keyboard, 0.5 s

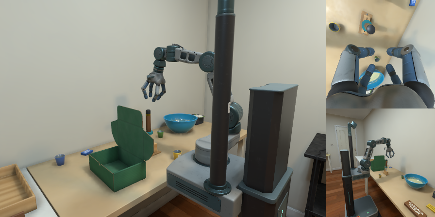R -66 163 1159, -23 95 20, -31 -26 91, 52, tips 0 -36 157, 36 0 158, 0 36 158, -36 0 158. Base. Camera 504, 0 20 98, 100 0 0

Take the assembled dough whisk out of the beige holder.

> a10 r2 s37 q36 l12
